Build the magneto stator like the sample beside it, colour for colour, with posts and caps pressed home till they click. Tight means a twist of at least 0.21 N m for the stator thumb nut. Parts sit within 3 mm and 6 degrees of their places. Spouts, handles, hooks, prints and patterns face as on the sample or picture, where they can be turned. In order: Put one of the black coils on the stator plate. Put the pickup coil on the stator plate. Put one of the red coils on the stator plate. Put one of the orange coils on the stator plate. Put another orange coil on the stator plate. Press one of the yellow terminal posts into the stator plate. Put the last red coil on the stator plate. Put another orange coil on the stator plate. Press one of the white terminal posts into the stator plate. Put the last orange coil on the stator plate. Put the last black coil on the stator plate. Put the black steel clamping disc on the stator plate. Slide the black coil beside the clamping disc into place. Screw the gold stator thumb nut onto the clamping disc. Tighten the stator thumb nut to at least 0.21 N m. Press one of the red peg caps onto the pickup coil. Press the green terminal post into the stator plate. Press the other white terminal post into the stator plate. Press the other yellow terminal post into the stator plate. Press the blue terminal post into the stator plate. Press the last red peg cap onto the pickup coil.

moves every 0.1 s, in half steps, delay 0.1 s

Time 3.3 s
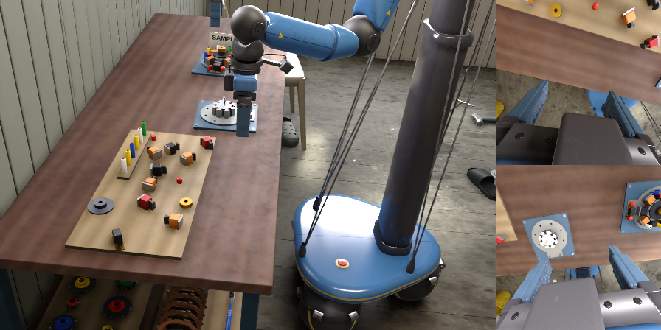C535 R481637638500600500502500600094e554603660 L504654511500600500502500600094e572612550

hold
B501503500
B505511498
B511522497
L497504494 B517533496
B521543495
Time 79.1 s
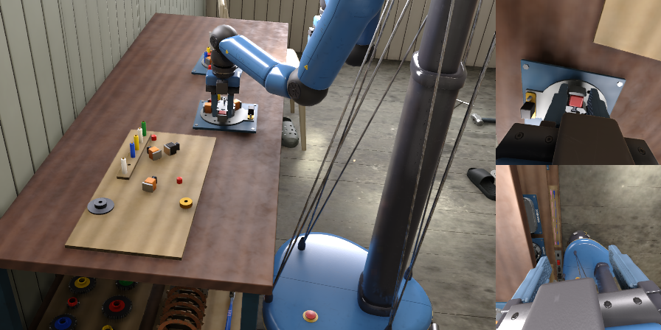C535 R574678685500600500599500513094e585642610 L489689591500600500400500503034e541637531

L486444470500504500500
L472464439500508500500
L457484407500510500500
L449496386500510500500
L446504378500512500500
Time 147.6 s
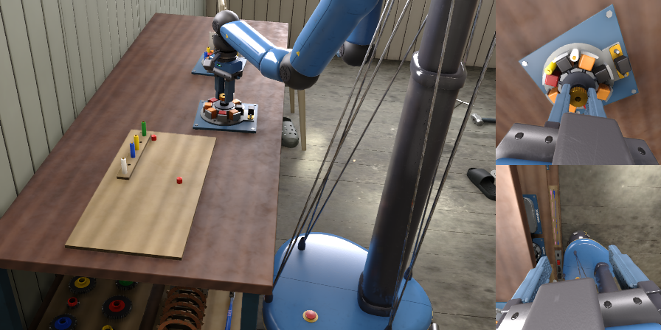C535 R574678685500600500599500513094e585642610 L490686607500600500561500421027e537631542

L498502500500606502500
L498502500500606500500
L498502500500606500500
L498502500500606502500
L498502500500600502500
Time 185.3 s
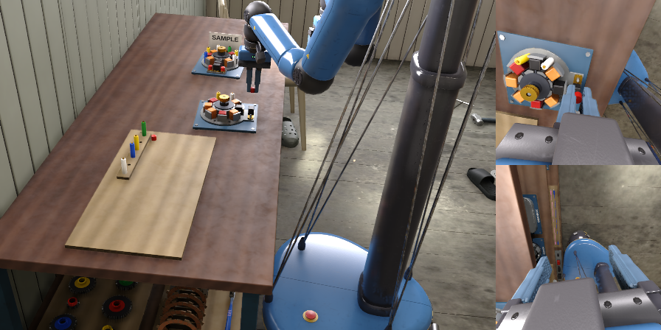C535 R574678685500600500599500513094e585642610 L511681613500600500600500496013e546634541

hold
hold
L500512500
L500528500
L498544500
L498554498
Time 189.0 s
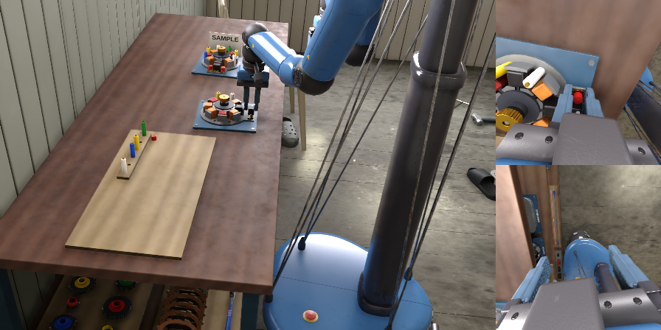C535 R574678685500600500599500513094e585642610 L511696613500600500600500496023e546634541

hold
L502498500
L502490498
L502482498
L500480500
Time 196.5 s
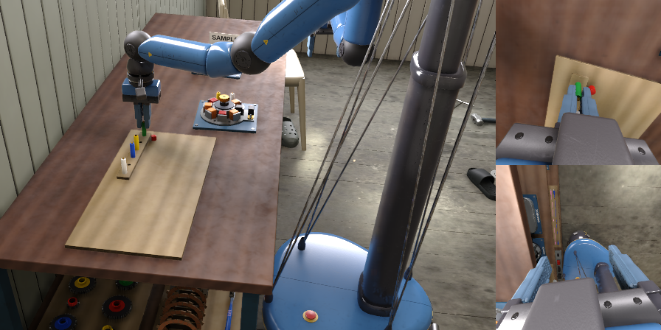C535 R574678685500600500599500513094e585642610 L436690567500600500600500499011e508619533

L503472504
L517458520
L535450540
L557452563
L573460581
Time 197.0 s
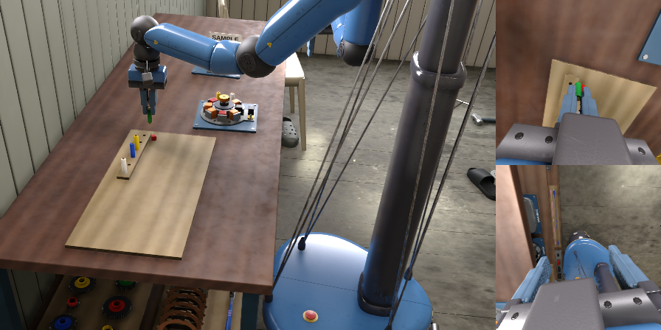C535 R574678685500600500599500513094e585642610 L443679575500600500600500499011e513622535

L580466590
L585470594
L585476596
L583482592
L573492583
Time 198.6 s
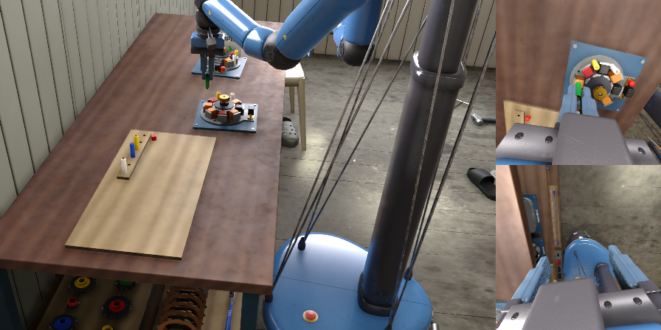C535 R574678685500600500599500513094e585642610 L477673613500600500600500499011e527623550

L502554500
L502566502
L502558502
L500540500
L500526500
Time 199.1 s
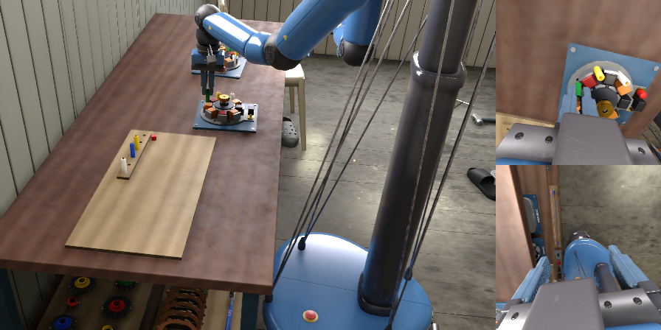C535 R574678685500600500599500513094e585642610 L477687613500600500600500499011e527623550

L500516500
hold
L500502500
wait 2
L500506500
L500510500
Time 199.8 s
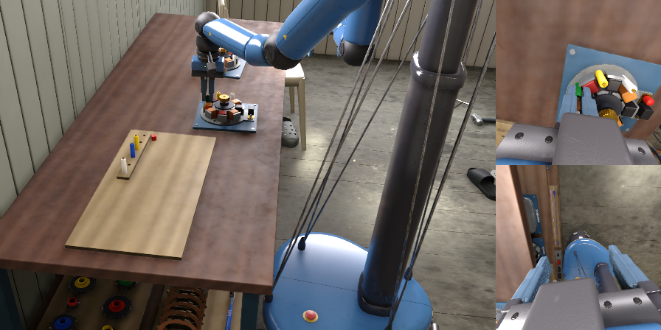C535 R574678685500600500599500513094e585642610 L477690613500600500600500499011e527623551

L500516500
L500520500
L500522500
hold
hold
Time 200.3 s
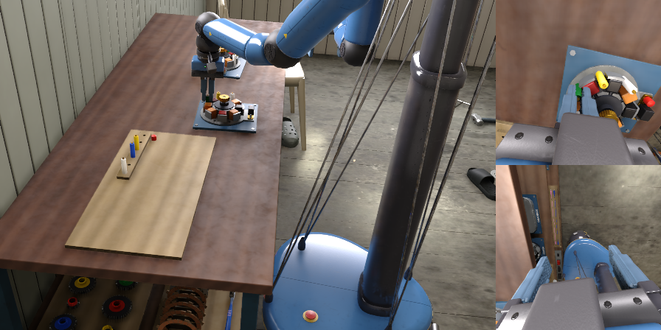C535 R575678685500600500599500513094e585642609 L477690613500600501600500499011e527622551

hold
L501514496
L501506496
L501502496
L501496496
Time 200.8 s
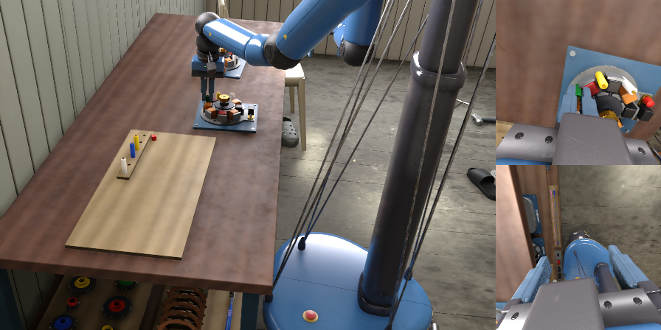C535 R574678685500600500599500513094e585643610 L477690613500600501600500499011e527623551

hold
L500496498
L500496498
hold
hold
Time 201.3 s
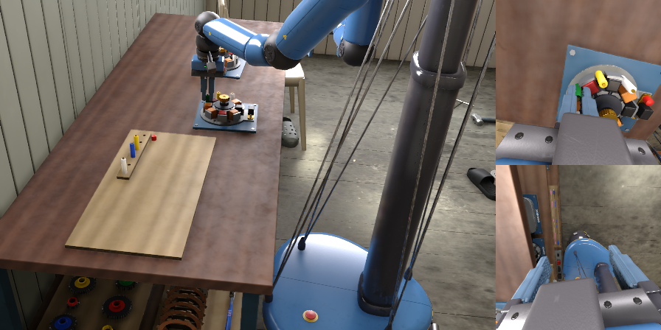C535 R574678685500600500599500513094e585642610 L477690613500600501600500499011e527623551

hold
L500502498
L500504498500500500510
hold
L500504498
hold
L500498500
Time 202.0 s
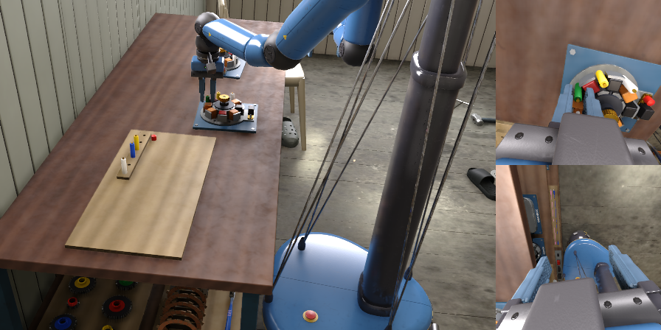C535 R574678685500600500599500513094e585642610 L477690613500600501600500499021e527623550

L502488502
L502480500
L500476500
L500476500
L500484500
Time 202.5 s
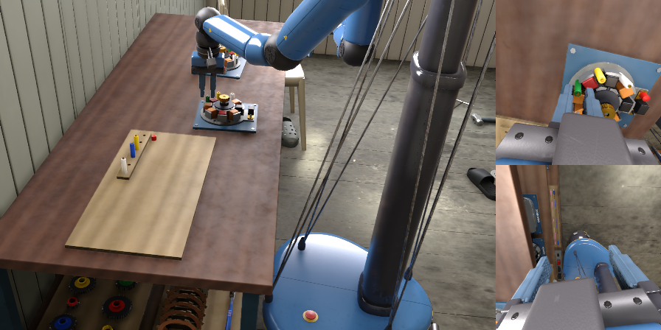C535 R574678685500600500599500513094e585642610 L477685613500600501600500499021e527623550

hold
hold
L500500500500500500479
hold
hold
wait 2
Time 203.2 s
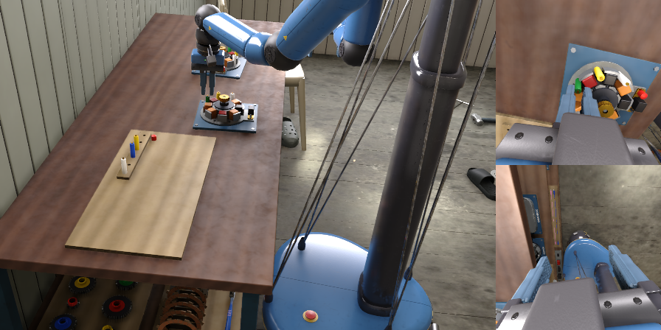C535 R574678685500600500599500513094e585642610 L477685613500600501600500499000e527623550

hold
hold
L500504500
L500506500
L500508500
L500506500
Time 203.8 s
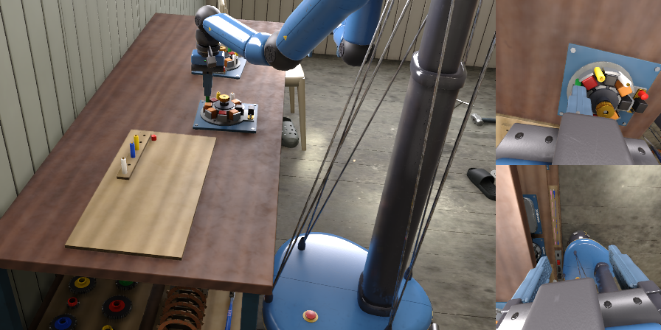C535 R574678685500600500599500513094e585642610 L477686613500600501600500499000e527623550

L500504500
hold
hold
L502510498
L502518498
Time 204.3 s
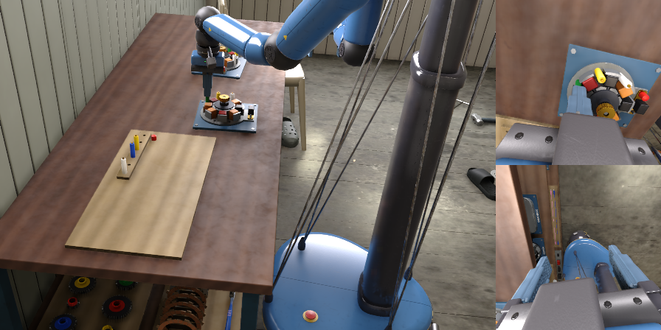C535 R574678685500600500599500513094e585642610 L477686613500600501600500499000e527623550

L502524498498500500500
L503530496
L503530496
L502530498
hold
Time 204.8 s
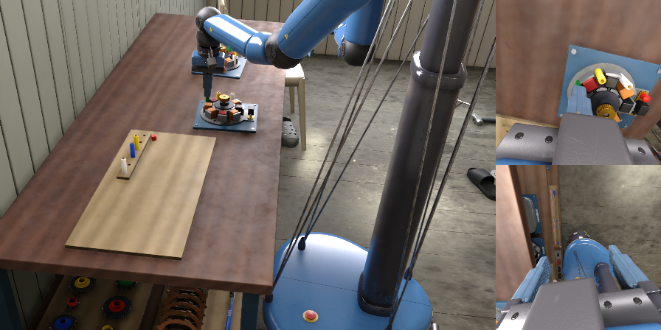C535 R575678685500600500599500513094e585642609 L477687613499600501600501499000e527622551

hold
L501522496
L501514496
L502506498
L502496498
L502484498
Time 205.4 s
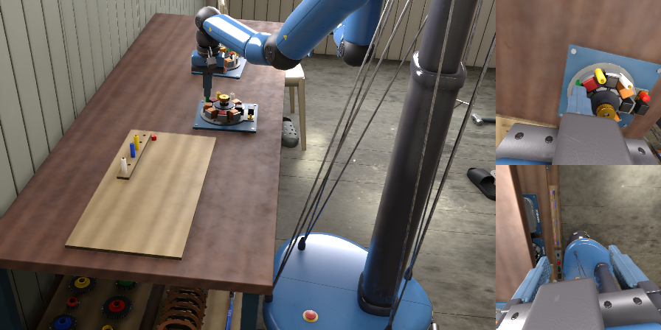C535 R574678685500600500599500513094e585643610 L477686613500600500600500499000e527623551

L499474492500500500526
L486468472
L473470445
L459478417
L450490396
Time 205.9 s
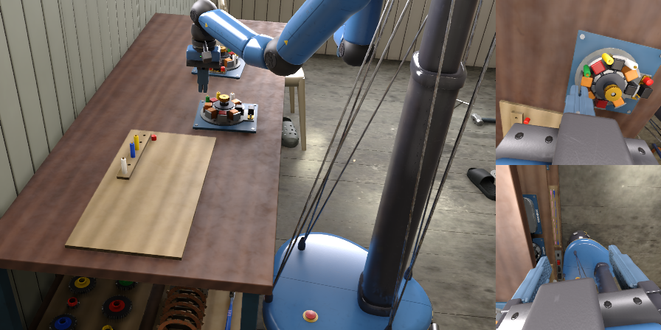C535 R574678685500600500599500513094e585642610 L472679602499600500600501499017e527627544

L445496388
L445498386
L447500388
L447502388
L445502388
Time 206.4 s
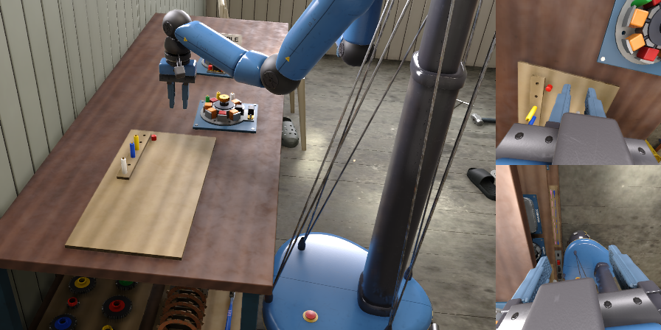C535 R574678685500600500599500513094e585642610 L458678574500600501600500499026e525631532

L445506386
L445508388
L445508388
L445510388
L447512392
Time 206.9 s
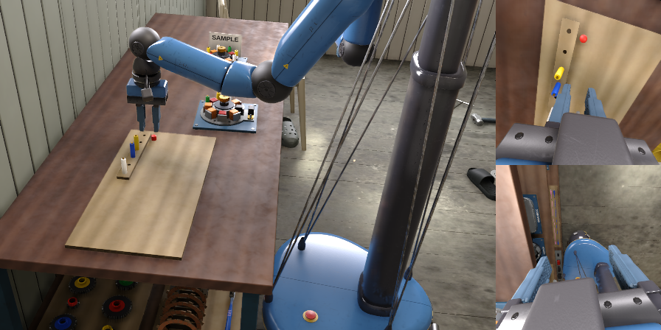C535 R574678685500600500599500513094e585642610 L441681539500600501600500499026e518630519

L453512403
L461510420
L473506445
L484504468
L492502485
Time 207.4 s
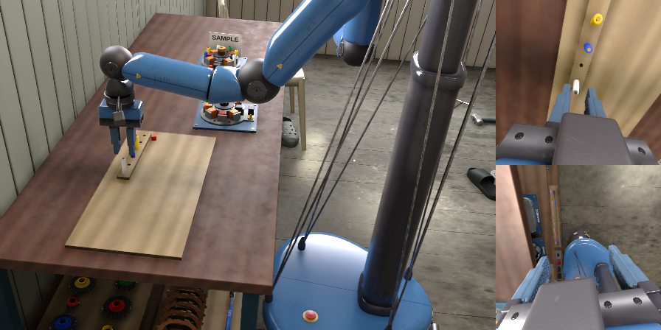C535 R574678685500600500599500513094e585642610 L432683520500600500600500499026e511627512

hold
hold
hold
L502514500
L502528500
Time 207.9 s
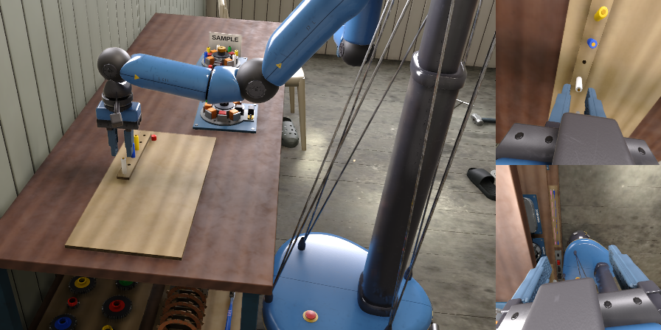C535 R574678685500600500599500513094e585642610 L431685520500600500600500499026e511626512

L502530500
L502524500
L502514500
hold
hold
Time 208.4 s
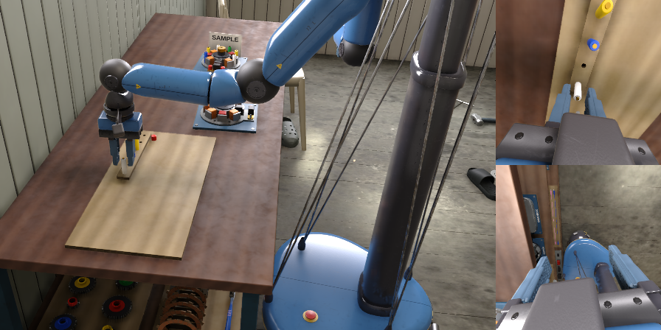C535 R574678685500600500599500513094e585642610 L432690520500600500600500499026e511627512

L500498500500498500474
hold
L500500500500500500500
hold
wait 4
L500486500
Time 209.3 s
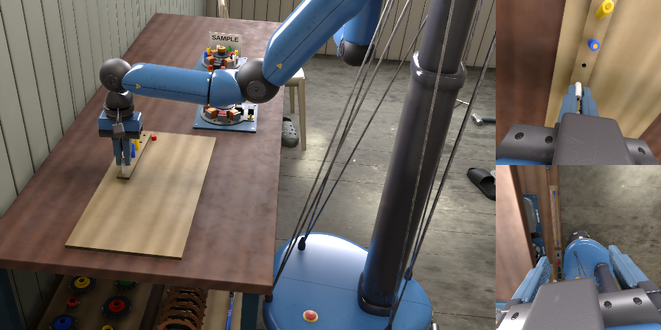C535 R574678685500600500599500513094e585642610 L432690520500600500600500499011e511627512

L503472506
L514460526
L529456551
L545460581
L556468604
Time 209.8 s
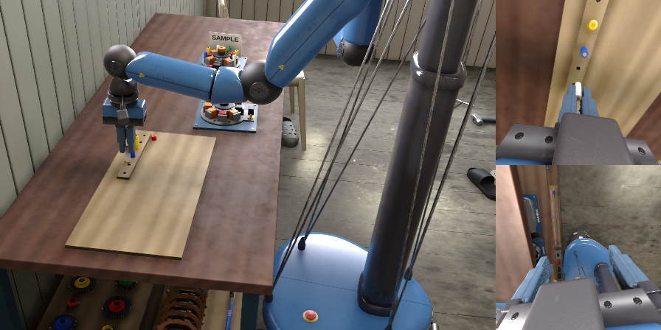C535 R574678685500600500599500513094e585642610 L436681528499600500600501499011e516629516

L561472613
L561476615
L563480615
L563482615
L563484615
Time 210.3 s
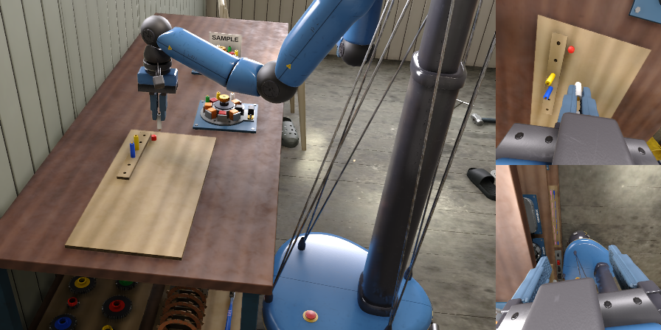C535 R574678685500600500599500513094e585642610 L453674559499600500600501499011e525632526

L561486615
L561488615
L561490613
L556496604
L548504587
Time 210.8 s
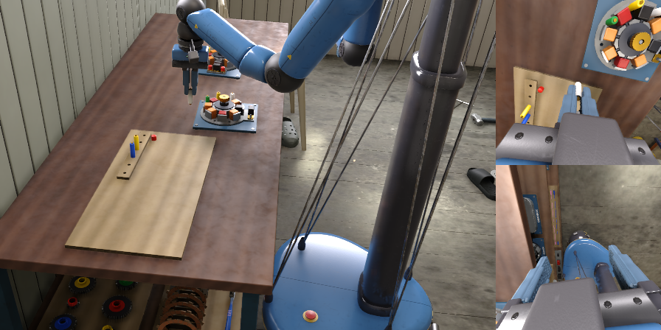C535 R574678685500600500599500513094e585642610 L470671590499600499600501499011e529629539

L532504560
L519504536
L508502515
hold
hold
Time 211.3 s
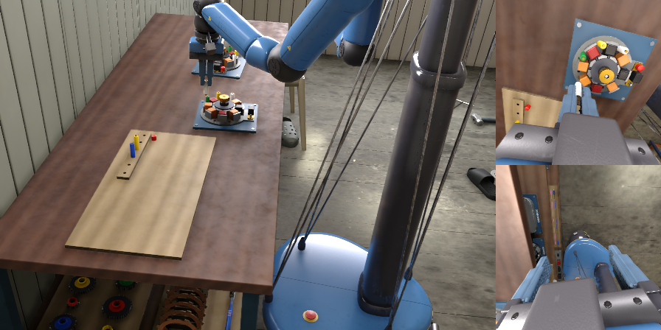C535 R574678685500600500599500513094e585642610 L477672602500600500600500499011e530628543

hold
hold
L500514500
L500532500
L500552500
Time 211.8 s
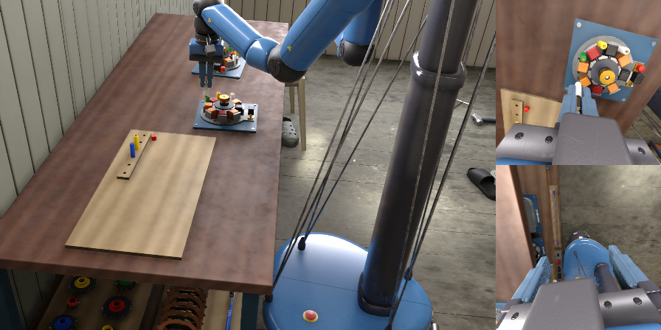C535 R574678685500600500599500513094e585642610 L477676602500600500600500499011e530628543

L500566500
L500558500
L500540500
L502526500
L502516500
